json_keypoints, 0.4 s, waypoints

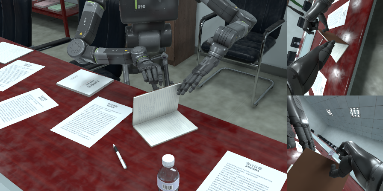R 591 -32 156, 75 14 -64, 63 11 77, 27, tips 16 18 106, 16 75 107, 6 44 74, -10 40 66, -21 39 60. L 563 149 116, 23 12 -97, -15 99 8, 29, tips 56 -104 74, 27 -144 97, 4 -154 102, -18 -145 98, -40 -121 88. Camera 1675 -189 796, -85 7 -52, 11 99 -4
{"right": {"points": [500.1, -48.4, 233.3, 575.7, -34.5, 138.2, 605.3, -29.4, 173.9], "thumb": [16.0, 18.0, 106.3], "index": [16.3, 75.2, 107.3], "middle": [6.3, 44.0, 73.8], "ring": [-9.7, 39.8, 65.9], "little": [-20.9, 38.7, 59.7]}, "left": {"points": [535.1, 135.0, 232.3, 558.9, 173.3, 118.4, 566.2, 124.6, 114.3], "thumb": [55.7, -104.1, 73.9], "index": [26.7, -143.5, 97.1], "middle": [4.4, -153.7, 102.0], "ring": [-17.6, -144.9, 97.7], "little": [-39.6, -120.7, 88.1]}}

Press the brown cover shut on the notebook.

{"right": {"points": [464.9, -71.6, 234.8, 536.9, -59.0, 136.8, 568.2, -54.9, 171.6], "thumb": [16.1, 18.0, 106.3], "index": [16.2, 75.3, 107.4], "middle": [6.3, 44.0, 74.6], "ring": [-9.7, 39.9, 65.8], "little": [-21.5, 38.4, 59.8]}, "left": {"points": [567.4, 159.1, 201.6, 589.8, 189.3, 85.0, 601.3, 141.4, 85.2], "index": [27.0, -142.7, 97.4], "middle": [4.3, -153.6, 102.0], "ring": [-17.6, -145.1, 97.6], "little": [-39.8, -122.3, 85.4]}}
